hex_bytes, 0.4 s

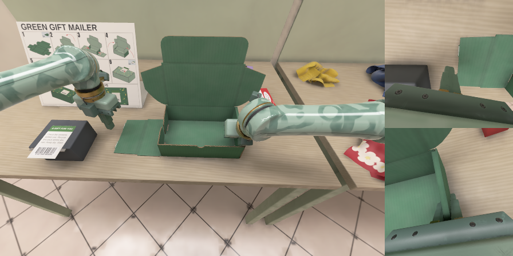R 149 423 331, 3 87 50, 100 0 -4, 9. L -279 401 353, -1 100 -5, 97 0 -25, 0. Base. Camera 1229, 0 76 65, 100 0 0

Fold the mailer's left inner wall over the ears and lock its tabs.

800800800800800800EBA7F18448E37FF8037E1FF4800800800
